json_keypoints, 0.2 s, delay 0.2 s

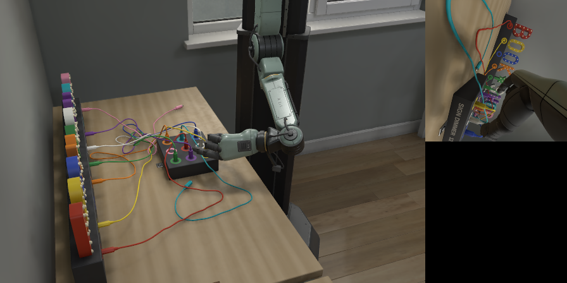R 329 -118 104, -55 -79 -27, 80 -59 10, 59, tips 22 5 149, 19 114 150, 8 53 89, -14 48 80. Base. Camera 1432 187 840, -82 -22 -53, -26 97 -1
{"arm": {"points": [395.0, -23.1, 136.4, 297.4, -94.5, 99.6, 360.8, -141.2, 107.5], "thumb": [22.4, 5.2, 149.1], "index": [19.2, 114.0, 150.2], "middle": [8.3, 52.9, 89.5], "ring": [-13.6, 48.5, 79.8]}, "base": [0.0, 0.0, 0.000]}

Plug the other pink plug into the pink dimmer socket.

{"arm": {"points": [394.9, -23.1, 136.3, 288.2, -87.7, 98.3, 369.9, -148.0, 108.5], "thumb": [19.6, -12.2, 147.4], "index": [19.4, 125.3, 148.7], "middle": [8.3, 53.0, 89.6], "ring": [-13.6, 48.5, 79.9]}}
